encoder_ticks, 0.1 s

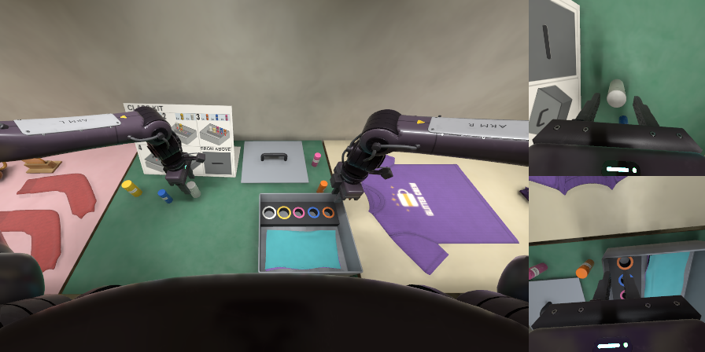R joints 111 54 -126 116 -68 2 59, 417 -248 127, 0 0 -100, -100 0 0, 22. L joints 103 49 -125 95 -63 6 45, 492 288 87, 0 0 -100, -100 0 0, 60. Torso joints 781. Base. Head 0 55. Camera 128 0 661, 57 0 -82, 0 -100 0
3307,2666,617,3370,1275,2074,2716,22,3215,2606,624,3131,1326,2113,2560,60,781,0,0,2048,2047,2673

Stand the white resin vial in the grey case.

3308,2666,618,3371,1274,2075,2716,22,3198,2593,605,3118,1357,2109,2559,60,781,0,0,2048,2047,2673
